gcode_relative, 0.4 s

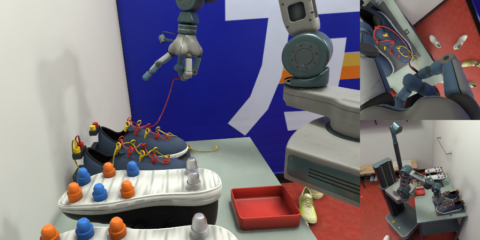R 574 106 226, 10 11 -99, -48 -87 -15, 82, tips 0 -124 137, 7 0 129, 0 -23 98, -8 0 129. Base. Camera -122 708 433, 72 -60 -34, -66 -75 -7

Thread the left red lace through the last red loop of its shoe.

G91 G1 X-11.1 Y-2.4 Z-94.6 A2.3 B0.4 C-8.4 S82.0
